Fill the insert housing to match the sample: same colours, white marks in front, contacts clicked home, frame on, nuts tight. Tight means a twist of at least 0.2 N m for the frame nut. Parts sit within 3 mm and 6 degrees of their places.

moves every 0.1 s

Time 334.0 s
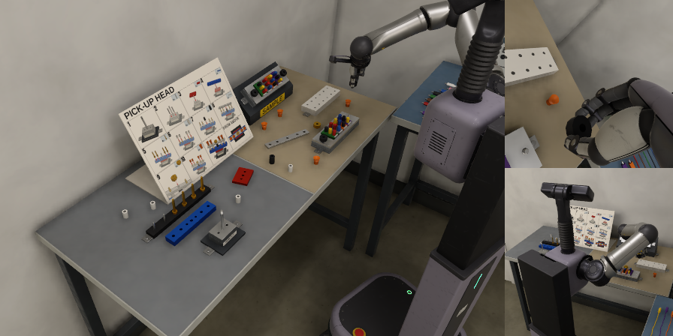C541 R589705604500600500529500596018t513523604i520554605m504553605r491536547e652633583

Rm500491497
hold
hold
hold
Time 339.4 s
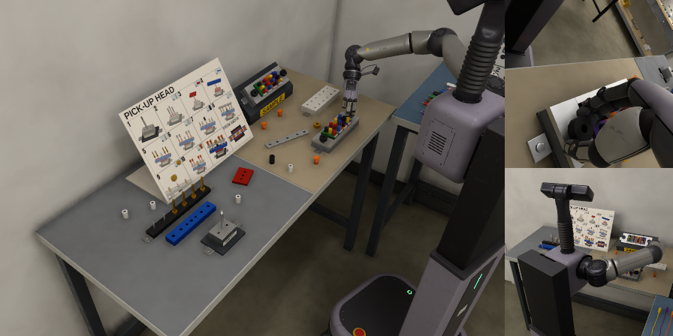C541 R589733600500600500484500401027t511518605i520558605m504558606r491536547e651662592

R499499499500440501500t501497500m501505499r500497505
R499499499500429500500r500498506
R500499499500426500500t501500500r500499505
R500498499500425499500
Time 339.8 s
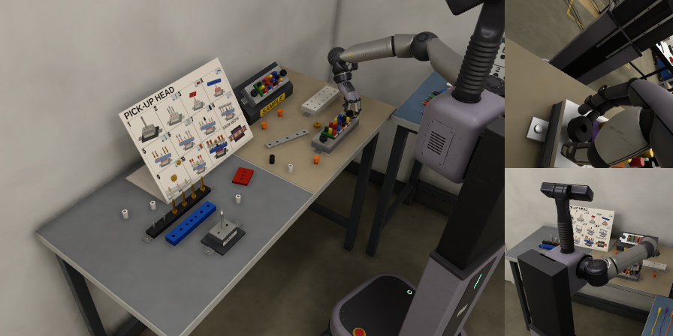C541 R589734601499600500547501412033t512516605i520562605m505563605r491534553e637664589

R500498499500424499500r500500502
R500498499500424499500
R500498500501424499500r500500501
R500499500501424499500
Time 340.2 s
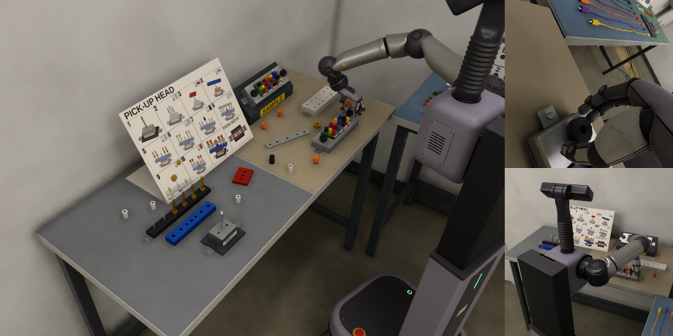C541 R589734601499600500599501486033t512516605i520562605m505563605r491534555e631660586

R500499499500424499500
R500499499500425500500
R500499499500425500500
R500498499500425500500
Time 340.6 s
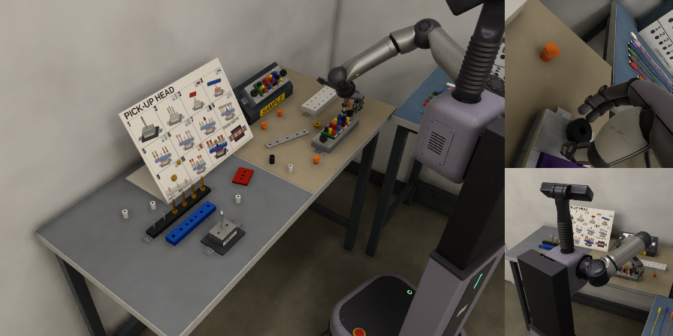C541 R589734601499600500577500564033t512516605i520562605m505563605r491534556e634652586

R499499498500425499500
R499499498500425499500
R499499498500424500500
R499499498500424500500e555490506
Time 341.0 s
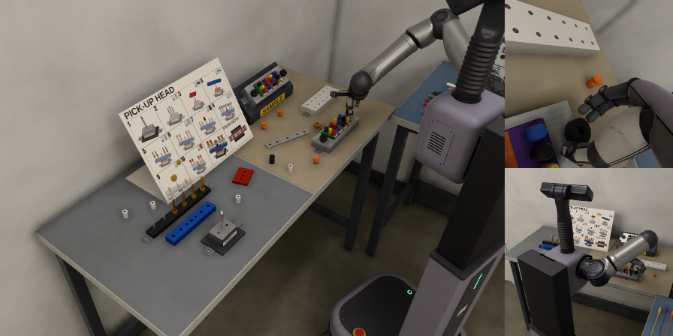C541 R589734601500600500515500599033t512516605i520562605m505563605r491534556e646645587

R500499497500424500500
R500499497500425500500t500505500i500496500m500496500
R500499497500425500500t500506500
R499499498500427501500i500496500m500496500
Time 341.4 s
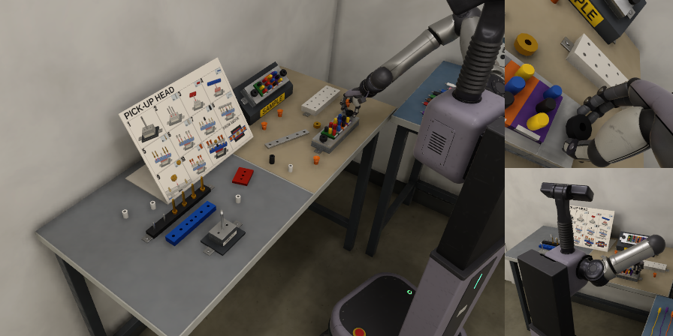C541 R589734600501600499429501570026t513520605i520559605m505559605r491534556e662642588

R499498499500442501500t500505500i500496500m500496500
R499498500500464502500t500505500i500496500m500496500
R499498501500501501500i500501500m500496500e503501500
R500499501500536500500t500505499i500499500m500499500e506516507
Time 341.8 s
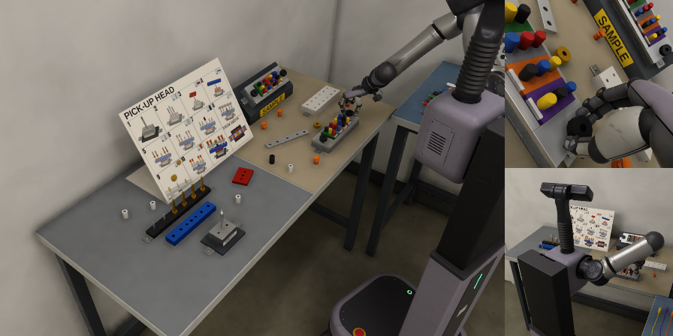C541 R589734600500600499410501543022t513522605i520557605m505556605r491534556e664638586

R500499501501560500500t501513496i499495499m500496498r500500498
R500498501501571500500t502520492i499490497m500492496
R499498501502575501500t503520493i499489497m500492497r500500497
R499498501502576500500t504521493i499488497m499492498
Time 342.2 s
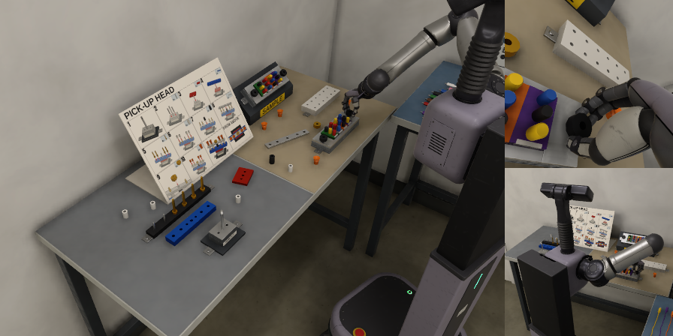C541 R589734601500600498454502589018t511524604i520555605m506554604r491534553e659643588

R499497501502576500500i498489497m499493498r500500498
R499498500501576500500t505522492i498491497r500500498e448515496
R499498500501577500500m500495498r500500498
R500498500501577499500
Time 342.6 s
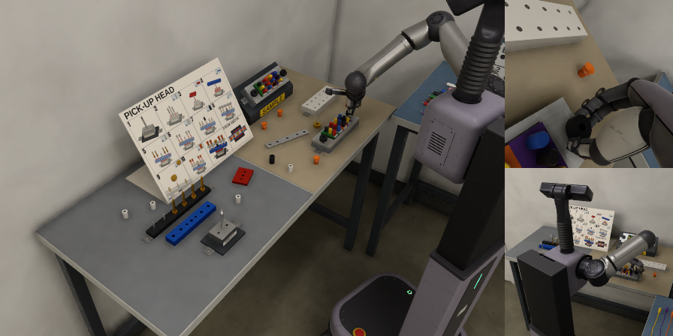C541 R589734600499600499545501590017t510523604i520554605m505552604r492534551e643647587

R500498500501577499500t507523492r500500498
R500498500501577499500
R500498500501576499500
R500498500500576500500t508523492r500501498
